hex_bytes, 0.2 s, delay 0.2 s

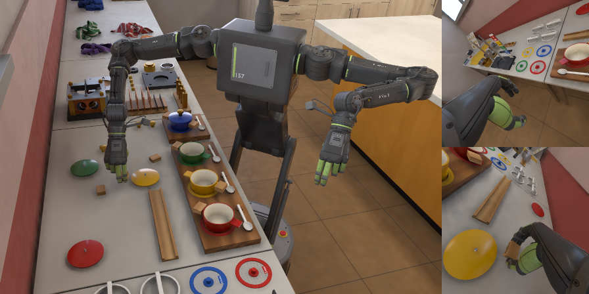R -311 887 1106, 0 100 2, 12 2 -99, 34, tips 15 22 124, 23 72 125, 6 71 125, -10 41 58, -22 41 53. L 334 705 913, 0 100 1, 40 -1 92, 53, tips 15 -13 124, 24 -81 126, 6 -80 125, -10 -40 66, -22 -39 59. Base. Camera 936, 2 56 83, 100 -4 0

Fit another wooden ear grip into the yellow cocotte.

A3779A7DC7FA7F39D1CC38008008008008008008008008008008008007FD8027F3800800800800800800739800800800800800800800800800800800800800800800800800800
